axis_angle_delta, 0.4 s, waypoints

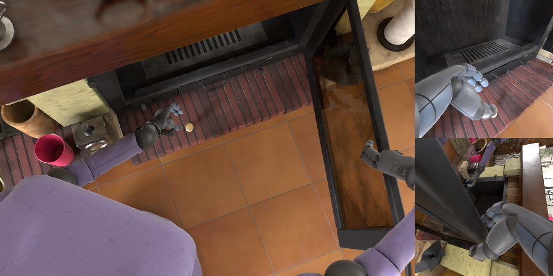R 648 -557 584, 69 9 -72, -13 99 1, 55, tips 17 5 105, 26 75 106, 7 75 106. L 624 19 210, 21 -53 -82, -87 -48 8, 41, tips 17 -12 105, 26 -69 107, 7 -69 107. Camera 299 -204 1615, 21 7 -98, 36 -93 1

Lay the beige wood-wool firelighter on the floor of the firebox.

right position: 0.0 0.0 0.7; gripper: 5.4; thumb: 0.0 0.0 -0.1; index: 0.0 0.0 0.0; middle: 0.0 0.0 0.0
left position: 0.0 0.0 0.0; gripper: 4.1; thumb: 0.0 0.0 0.0; index: 0.0 0.0 0.1; middle: 0.0 0.0 0.0
